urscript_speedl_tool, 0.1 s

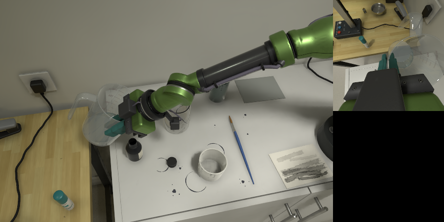R -127 534 330, -74 67 -2, -14 -13 98, 9. Camera 667, 1 81 59, 100 -2 0

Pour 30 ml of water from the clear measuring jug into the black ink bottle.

speedl(in_tool([0.049, -0.126, 0.050, -0.01, 0.64, -0.03]), a=5)
rq_move(255)
